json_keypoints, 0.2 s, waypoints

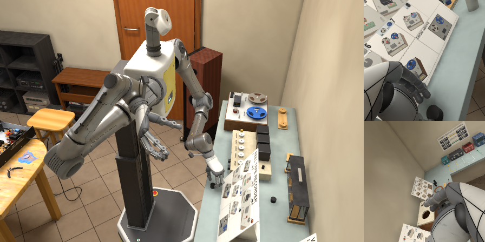R 258 -532 669, 91 -9 -39, -16 -97 -16, 104, tips 9 -10 133, 25 112 135, 7 113 135, -11 113 131. L 369 -124 42, 0 0 -100, -78 63 0, 37, tips 14 -25 134, 25 -78 136, 7 -78 135, -11 -44 71. Base. Camera 444 -1246 1305, -17 78 -61, 98 20 -1
{"right": {"points": [148.1, -522.0, 716.4, 268.0, -472.2, 679.2, 247.8, -592.6, 659.0], "thumb": [8.8, -10.0, 133.1], "index": [24.9, 112.2, 134.9], "middle": [6.5, 112.7, 135.3], "ring": [-11.4, 113.1, 131.3]}, "left": {"points": [368.8, -123.9, 162.1, 346.9, -106.1, 42.1, 391.2, -141.7, 42.2], "thumb": [14.4, -25.1, 134.2], "index": [25.5, -78.0, 135.6], "middle": [6.8, -78.2, 135.1], "ring": [-10.6, -43.9, 71.1]}, "base": [0.0, 0.0, 0.000]}

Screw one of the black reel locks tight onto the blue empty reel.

{"right": {"points": [147.7, -522.2, 716.3, 267.6, -472.5, 679.2, 247.5, -592.9, 659.1], "thumb": [8.8, -9.9, 133.1]}, "left": {"points": [369.6, -123.3, 138.1, 346.2, -105.8, 18.1, 391.9, -142.0, 18.1], "thumb": [14.2, -23.2, 134.2], "index": [25.4, -78.0, 135.8], "middle": [6.8, -78.5, 135.3], "ring": [-10.6, -44.1, 71.4]}, "base": [0.0, 0.2, 0.000]}
